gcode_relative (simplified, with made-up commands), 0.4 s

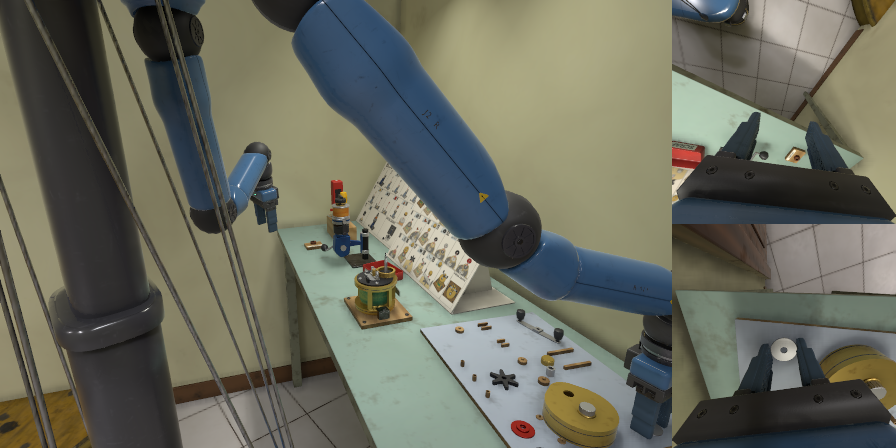R 538 -473 22, 0 0 -100, -98 17 0, 35. L 389 504 163, 11 10 -99, 2 99 10, 64. Base. Camera -166 -581 527, 58 76 -30, 79 -61 -3

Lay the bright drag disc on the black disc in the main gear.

T1 G91 G1 X0.7 Y1.8 Z20.9 A0.0 B0.0 C0.0 S30.2
